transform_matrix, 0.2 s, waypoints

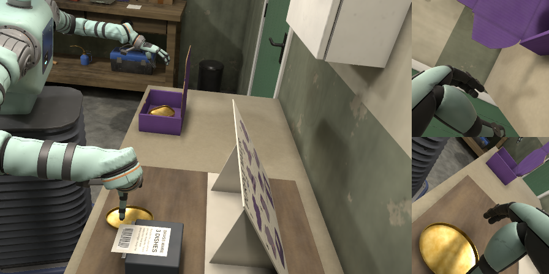R 338 -503 82, 0 0 -100, 33 95 1, 81, tips 13 -18 99, 18 97 99, 3 98 101. L 502 313 130, 49 0 -87, -74 52 -42, 56, tips 13 -5 105, 17 -73 106, 3 -73 105. Base. Camera 326 -1123 657, 24 82 -53, 97 -22 10
right matrix: -0.945 0.326 0.002 0.338 0.326 0.945 0.005 -0.503 0.000 0.005 -1.000 0.082; gripper: 0.081; thumb: 0.013 -0.018 0.099; index: 0.018 0.097 0.099; middle: 0.003 0.098 0.101
left matrix: -0.453 -0.745 0.490 0.502 -0.856 0.518 -0.005 0.313 -0.250 -0.421 -0.872 0.130; gripper: 0.056; thumb: 0.013 -0.005 0.105; index: 0.017 -0.073 0.106; middle: 0.003 -0.073 0.105
base: 0.000 0.000 0.000

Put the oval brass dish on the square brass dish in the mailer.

right matrix: -0.968 0.251 0.000 0.337 0.251 0.968 0.014 -0.500 0.003 0.014 -1.000 0.065; thumb: 0.013 -0.012 0.101; index: 0.018 0.095 0.100; middle: 0.003 0.096 0.102
left middle: 0.003 -0.074 0.106
